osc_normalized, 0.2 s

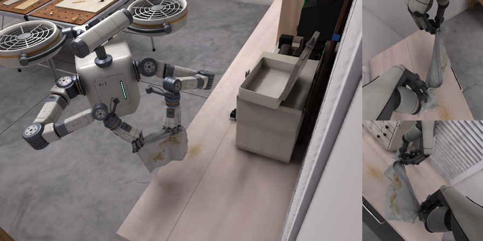R 342 36 262, 1 -1 -100, 52 86 0, 0, tips 17 53 119, 19 62 127, 4 51 122, -12 52 122, -28 54 109. L 298 210 262, -29 17 -94, -80 49 34, 0, tips 16 -46 121, 21 -61 125, 3 -58 125, -12 -54 122, -28 -55 109. Camera 1235 44 1207, -71 16 -69, 30 95 -9

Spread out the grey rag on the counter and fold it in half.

[0.000, 0.000, 0.000, 0.000, 0.000, 0.000, 1.00, 0.000, 0.000, 0.000, 0.000, 0.000, 0.000, 0.000, 0.000, 0.000, 0.000, 0.000, 0.000, 0.000, 0.000, 0.000, 0.000, 0.000, 0.000, 0.000, 0.000, 0.000, 1.00, 0.000, 0.000, 0.000, 0.000, 0.000, 0.000, 0.000, 0.000, 0.000, 0.000, 0.000, 0.000, 0.000, 0.000, 0.000]
